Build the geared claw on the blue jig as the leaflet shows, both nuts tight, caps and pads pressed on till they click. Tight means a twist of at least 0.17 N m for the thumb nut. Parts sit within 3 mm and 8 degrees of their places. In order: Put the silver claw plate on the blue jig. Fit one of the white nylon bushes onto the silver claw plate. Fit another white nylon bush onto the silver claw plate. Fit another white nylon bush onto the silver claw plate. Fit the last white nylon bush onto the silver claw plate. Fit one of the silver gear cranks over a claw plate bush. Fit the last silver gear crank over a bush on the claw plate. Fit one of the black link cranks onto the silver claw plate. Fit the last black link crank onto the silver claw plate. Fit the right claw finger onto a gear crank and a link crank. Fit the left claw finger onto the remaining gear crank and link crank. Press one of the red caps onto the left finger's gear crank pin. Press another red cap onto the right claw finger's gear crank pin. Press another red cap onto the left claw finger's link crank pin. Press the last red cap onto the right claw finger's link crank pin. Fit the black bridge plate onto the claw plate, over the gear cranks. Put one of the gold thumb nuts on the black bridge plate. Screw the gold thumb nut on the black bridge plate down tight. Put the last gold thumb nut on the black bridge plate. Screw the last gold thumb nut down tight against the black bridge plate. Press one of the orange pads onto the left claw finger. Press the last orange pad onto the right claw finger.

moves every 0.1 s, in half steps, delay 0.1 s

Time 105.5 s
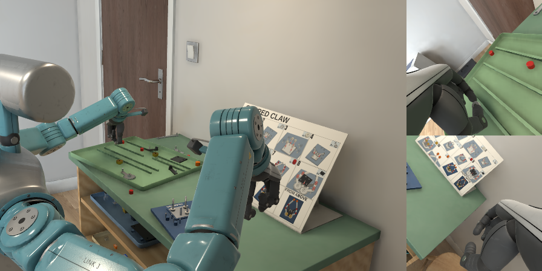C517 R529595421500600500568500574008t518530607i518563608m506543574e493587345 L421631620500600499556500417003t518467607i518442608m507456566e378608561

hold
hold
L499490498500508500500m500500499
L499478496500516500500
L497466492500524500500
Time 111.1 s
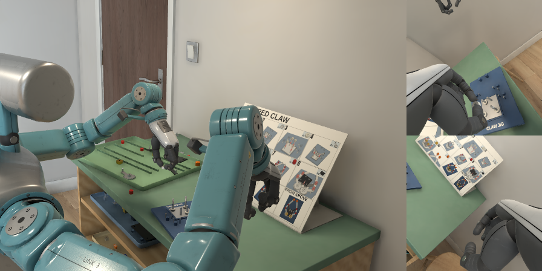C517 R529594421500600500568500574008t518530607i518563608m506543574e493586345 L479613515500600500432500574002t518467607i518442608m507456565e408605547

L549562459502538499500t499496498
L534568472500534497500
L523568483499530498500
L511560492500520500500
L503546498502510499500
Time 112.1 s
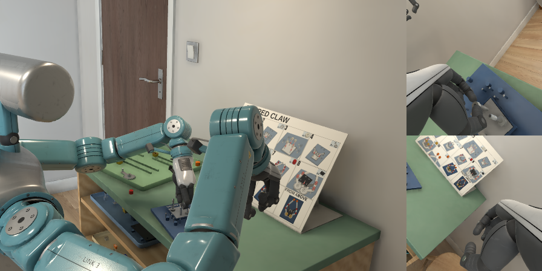C517 R529594421500600500568500574008t518530607i518563608m506543574e493586345 L491635506500600500464500593002t517467607i518442608m507456565e419611534

L497500500
L496498498
L496500498
L499504498
L500508500
L500510500
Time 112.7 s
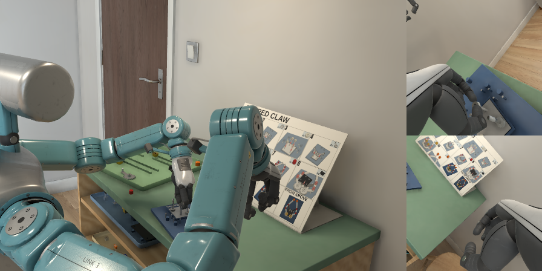C517 R529594421500600500568500574008t518530607i518563608m506543574e493586345 L490635505500600500464500593002t517467607i518442608m507456565e419612534

hold
hold
L500500500
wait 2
L500512500
L500524500
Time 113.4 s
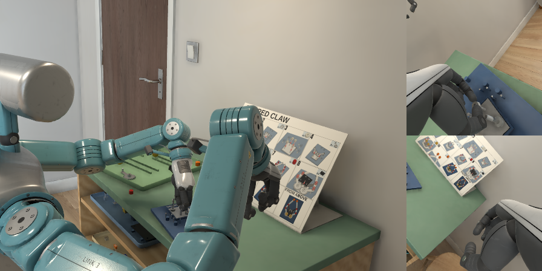C517 R529594421500600500568500574008t518530607i518563608m506543574e493586345 L490637505500600500464500593002t517467607i518442608m507456565e418612534

L500530500
L500526500
L500516500e496504505
hold
hold
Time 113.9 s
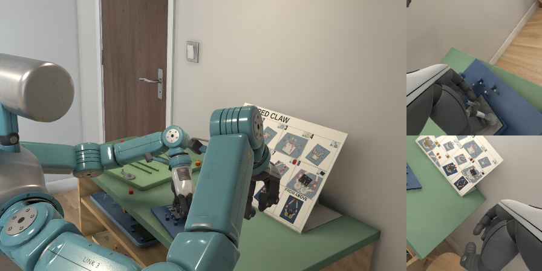C517 R529594421500600500568500574008t518530607i518563608m506543574e493586345 L490643505500600500464500593002t517467606i518442608m507456565e418615535

hold
Lt500498500i500502499
Lt500500499i500501500
L500500500t500501500i500499500
Lt500502500i500498500
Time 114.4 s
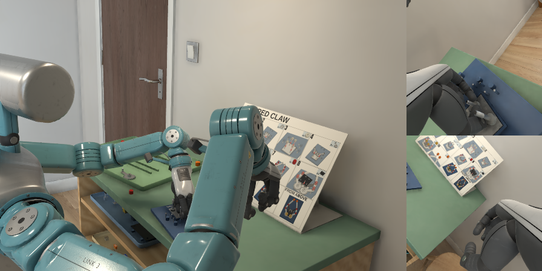C517 R529594421500600500568500574008t518530607i518563608m506543574e493587345 L490643505500600500464500593003t517467606i518442609m507456565e417615535

Lt500503501i500497500
Lt500504500i500497500
Lt500501500i499496500m500501504
Lm500500506
L500488500m500500506
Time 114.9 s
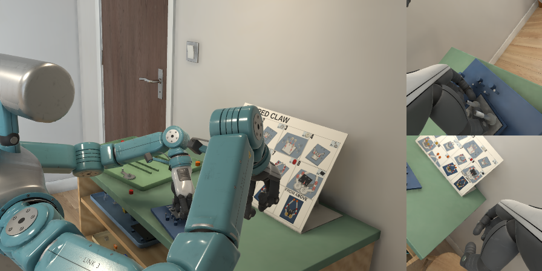C517 R529594421500600500568500574008t518530607i518563608m506543574e493587345 L490643505500600500464500593008t517470606i518437608m507457567e417615535

L500466500i500500499m500500505
L500448503500496500500m500500504
L496442505500488500500
L492452513500478500500
L485470521500470500500
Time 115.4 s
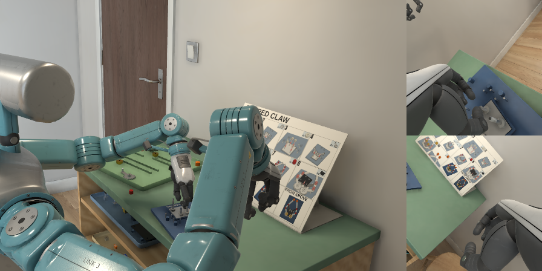C517 R529594421500600500568500574008t518530607i518563608m506543574e493587345 L490632506500600500459500591008t517469606i518437608m507456574e418611536

L480484527500464500500
L478492531500462500500
L478496531497460500500
L480496530499460498500
L480498530500462500500
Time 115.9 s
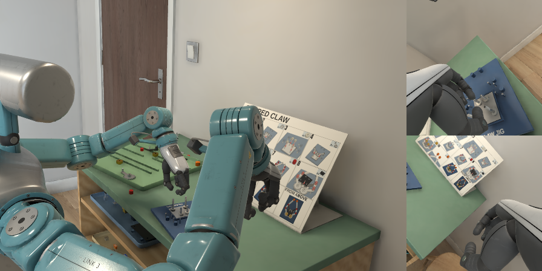C517 R529594421500600500568500574008t518530607i518563608m506543574e493587345 L484629513500600500431500572008t517469606i518437608m507456574e409613544

L478498531500462500500
L478498531500462500500
L478498531500462500500e463500524
L478498531498462501500
L478500531498462501500
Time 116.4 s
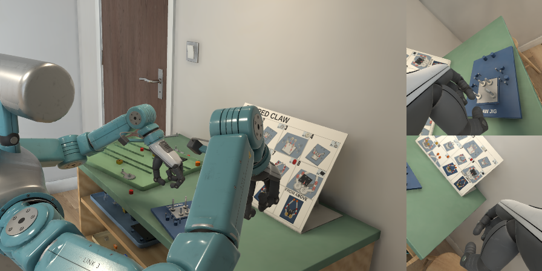C517 R529594421500600500568500574008t518530607i518563608m506543574e493587345 L479628521501600500410500544008t517469606i518437608m507456574e399615551

L478500531500462500500
L478500531500462500500
L478500531500462500500
L478500531501460502500
L480500530501460502500
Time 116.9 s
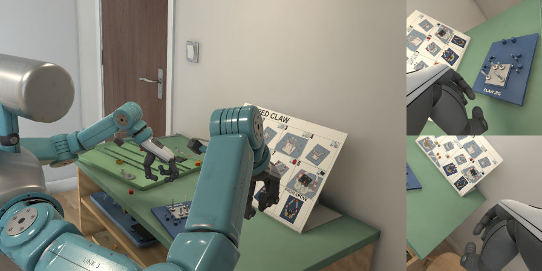C517 R529594421500600500568500574008t518530607i518563608m506543574e493587345 L473628529501600500401501510008t517469606i518437608m507456574e391616555

L480500530500462500500
L478500531500462500500
L478500531500462500500
L482500523500470500500
L491500511
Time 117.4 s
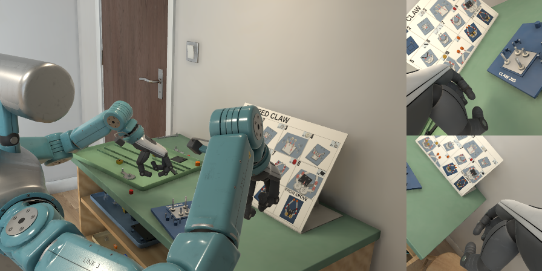C517 R529594421500600500568500574008t518530607i518563608m506543574e493587345 L467628537501600500403501475008t517469606i518437608m507456574e386616557

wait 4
L502500499
hold
hold
hold
L491500511500484500500
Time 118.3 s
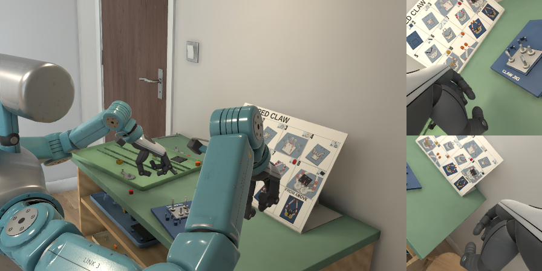C517 R529594421500600500568500574008t518530607i518563608m506543574e493587345 L467628538501600500404501472008t517469606i518437608m507456574e385616557

L483500525500468500500
L478500531500460500500
L478500531500460500500
L478502531500460500500
L478502531501462502500e494490505
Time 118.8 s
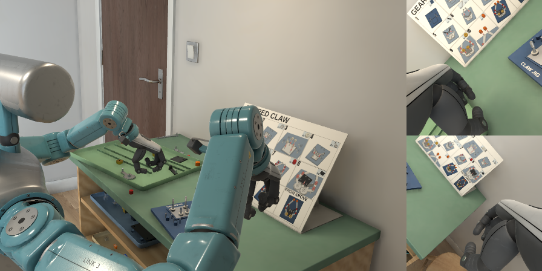C517 R529594421500600500568500574008t518530607i518563608m506543574e493587346 L462628545501600500416501446008t517469606i518437608m507456574e383616558

L478500531501462502500e490476510
L478498531500462500500e485464513
L478500531500460500500e483458515
L478500531500460500500e485458511
L478500531500462500500e489458508
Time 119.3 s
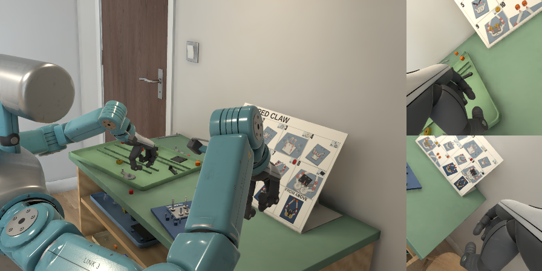C517 R529594421500600500568500574008t518530607i518563608m506543574e493587346 L457628553500600500440501420008t517469606i518437608m507456574e380609561

L478500531500462500500e489458508
L478502531500462500500e492460506
L480500530500462500500e495460504
L480500530500462500500e498462501
L478502531500462500500e496462501
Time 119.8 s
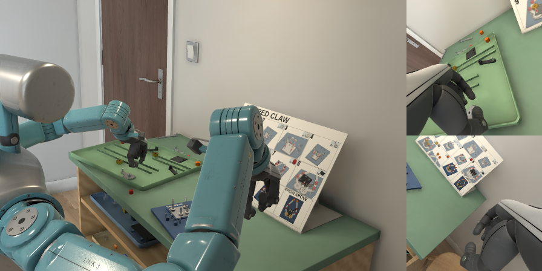C517 R529594421500600500568500574008t518530607i518563608m506543574e493587346 L451628561501600500471501404008t517469606i518437608m507456574e377599562

L478502531498462501500e497464500
L478502531500462500500e499464498
L480504530500460500500e499464498
L480506530500462500500e505468496
L480508527501464502500e505474496
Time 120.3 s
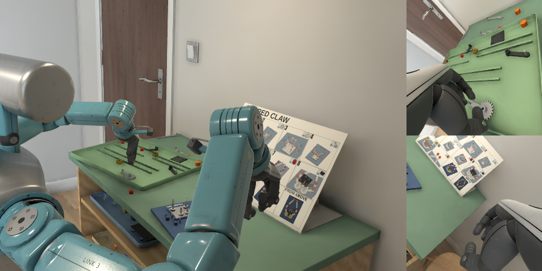C517 R529594421500600500568500574008t518530607i518563608m506543574e493587345 L445629569500600500507500400008t517469606i518437608m507456574e376589562

L482510523501468502500e505480496
L489516515500478500500e503488498
L496518508500486500500e502494499
L500512503
L500504500500498500500
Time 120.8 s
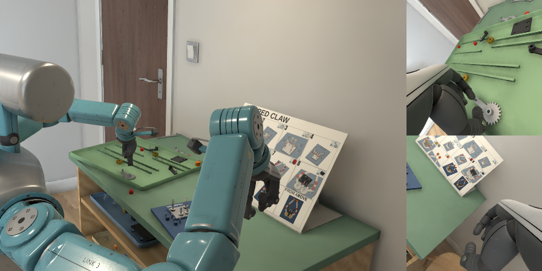C517 R529594421500600500568500574008t518530607i518563608m506543574e493587345 L442633573500600500528500404008t517469606i518437608m507456574e377585562

hold
hold
L497516500t500502500i500498500e496498501
L496530501500502500500e496498501
L496538501e494504502
L497540500t500501500e497512502
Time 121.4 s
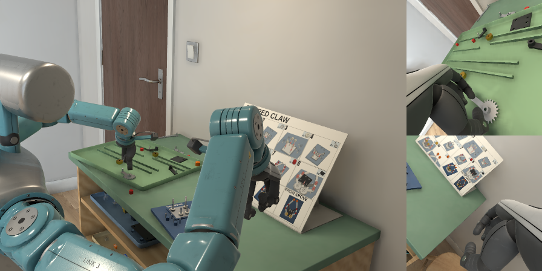C517 R529594421500600500568500574008t518530607i518563608m506543574e493587345 L442637573500600500527500404010t517471606i518435608m507456574e377585562

L500534500e501512502
L500524500
L500512500
hold
hold
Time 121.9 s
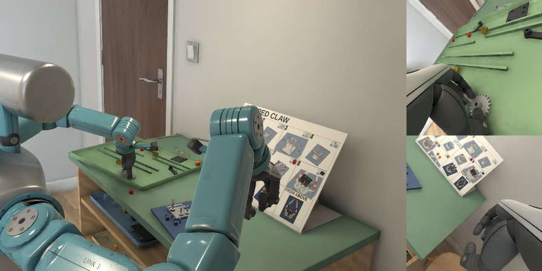C517 R529594421500600500568500574008t518530607i518563608m506543574e493587346 L441643573500600500527500404011t517472606i518435608m507456574e377587562

hold
Lt500495500i500505500
hold
Li500505500
Li500505500
Lt500499500i500505500
Lt500498500i500505500
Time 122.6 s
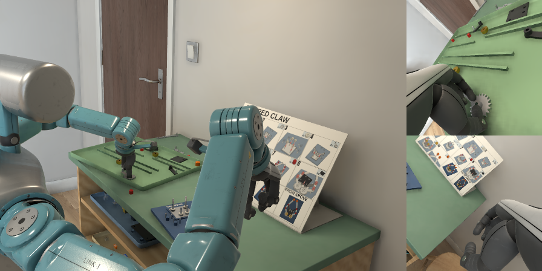C517 R529594421500600500568500574008t518530607i518563608m506543574e493587346 L441643573500600500527500404004t517467606i518440608m507456574e377587562

Lt501497500i501505500
Lt500500499i500502499
Lt501498498i501503497m500500498
Lm500500497
Lt501495498i501504498m500500497
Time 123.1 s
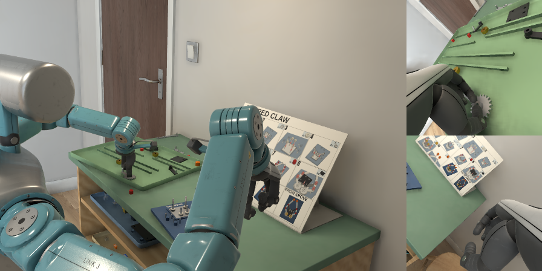C517 R529594421500600500568500574008t518530607i518563608m506543574e493587346 L441643573500600500527500404002t517467607i518444608m507456574e377587562

Lt500495498i501505498m500500497
Lt500494498i501506498m500500497
Lt500494497i501507497m500500497
hold
L500500500t500492496i501507496m500500497
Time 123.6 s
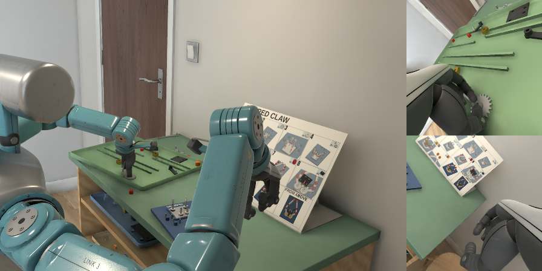C517 R529594421500600500568500574008t518530607i518563608m506543574e493587346 L441643573500600500527500404001t518466607i519444608m507456568e377587562

L500488500
L500472500
L502452499t501492496m500500497e499470496
L500440500e497452492
L500442500e497446490
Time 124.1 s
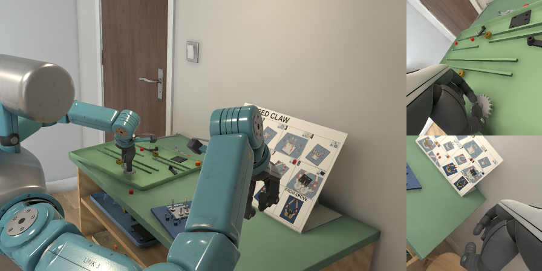C517 R529594421500600500568500574008t518530607i518563608m506543574e493587346 L441636573500600500527500404001t517466607i518444608m507456564e377584562

L500452500e497454490
L500472500m500499499
L500490500
hold
hold
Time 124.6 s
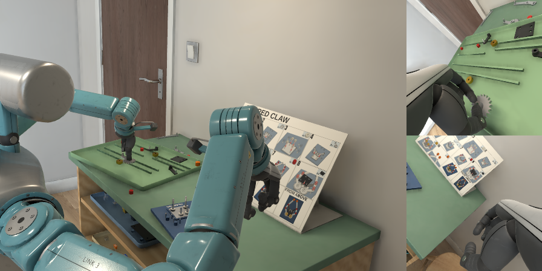C517 R529594421500600500568500574008t518530607i518563608m506543574e493586345 L441628573500600500527500404002t517466607i518444608m507455563e376575560

hold
L505494496500508500500
L509488491500516500500
L514486485500524500500
L519488479500530500500
L526492474500536500500
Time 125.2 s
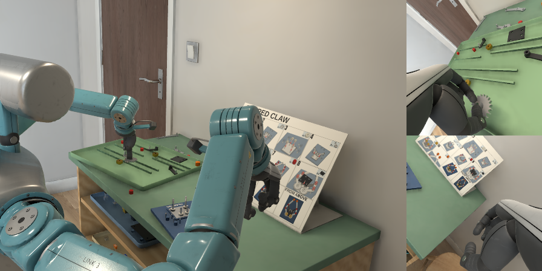C517 R529594421500600500568500574008t518530607i518563608m506543574e493586345 L443627572500600500520500402002t517466607i518444608m507455562e376575560

L528494470500538500500
L528496470499538498500
L528498470499538498500e499494498
L526498471500538500500
L528496470500540500500
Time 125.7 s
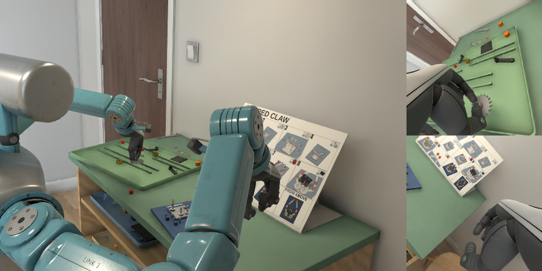C517 R529594421500600500568500574008t518530607i518563608m506543574e493586345 L450625564500600500484500401002t517466607i518444608m507455562e375574560

L528496470500540500500
L528498470502538499500
L528500470500538497500
L528500470499538498500
L526500471500538500500e502496499
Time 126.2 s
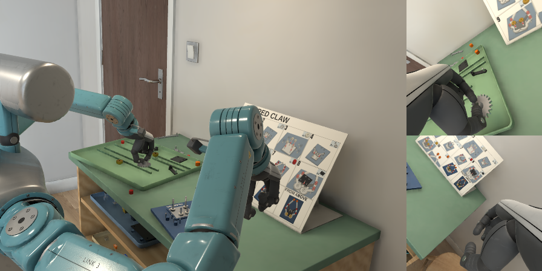C517 R529594421500600500568500574008t518530607i518563608m506543574e493587345 L457624556501600501451501413002t517466607i518444608m507455562e375574560

L528500470500538500500
L528500470500538500500
L528498470500538500500
L528500470500538500500
L528500470500538500500
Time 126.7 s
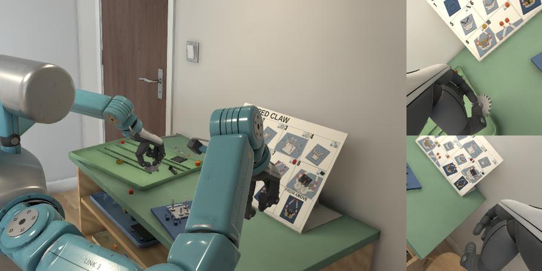C517 R529594421500600500568500574008t518530607i518563608m506543574e494587346 L464624548500600501424501435002t517466607i518444608m507455562e377575560

L528500470500538500500
L528500470500540500500
L528500470500540500500
L527500473499538498500e516502495
L528500470499538498500
